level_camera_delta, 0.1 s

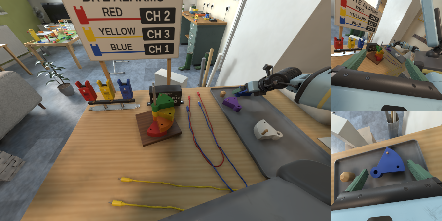R 458 389 527, -6 78 63, 100 1 8, 110. L -358 92 5, 73 7 68, 67 -23 -70, 110. Base. Head -15 46. Camera 420, 0 72 69, 100 0 0

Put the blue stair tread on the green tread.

R500507500500500500500 L500500500 E499500
